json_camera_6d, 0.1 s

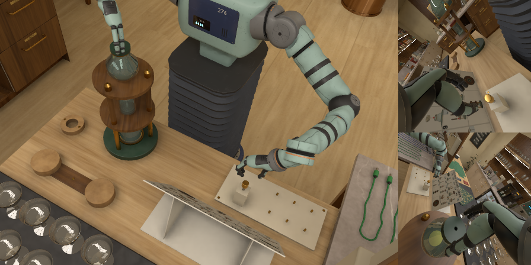R -231 -264 995, -6 61 79, 29 77 -57, 77, tips 12 -6 104, 17 84 106, 3 84 105. L 160 126 1059, -7 61 79, 97 23 -8, 40, tips 13 -13 104, 18 -65 105, 4 -66 105. Base. Camera 1115, 8 -61 -79
{"right": {"position": [-0.231, -0.264, 0.995], "rotation": [0.956, -0.195, 0.219, 0.287, 0.769, -0.571], "gripper": 0.077, "thumb": [0.012, -0.006, 0.104], "index": [0.017, 0.084, 0.106], "middle": [0.003, 0.084, 0.105]}, "left": {"position": [0.160, 0.126, 1.059], "rotation": [0.233, -0.761, 0.606, 0.970, 0.230, -0.085], "gripper": 0.040, "thumb": [0.013, -0.013, 0.104], "index": [0.018, -0.065, 0.105], "middle": [0.004, -0.066, 0.105]}, "base": [0.000, 0.000, 0.000]}

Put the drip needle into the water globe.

{"right": {"position": [-0.253, -0.285, 0.985], "rotation": [0.956, -0.195, 0.219, 0.287, 0.770, -0.570], "gripper": 0.077, "thumb": [0.012, -0.006, 0.104], "index": [0.017, 0.084, 0.106], "middle": [0.003, 0.085, 0.105]}, "left": {"position": [0.156, 0.139, 1.092], "rotation": [0.225, -0.760, 0.610, 0.971, 0.227, -0.075], "gripper": 0.040, "thumb": [0.013, -0.013, 0.104], "index": [0.018, -0.065, 0.105], "middle": [0.004, -0.066, 0.105]}, "base": [0.000, 0.000, 0.000]}
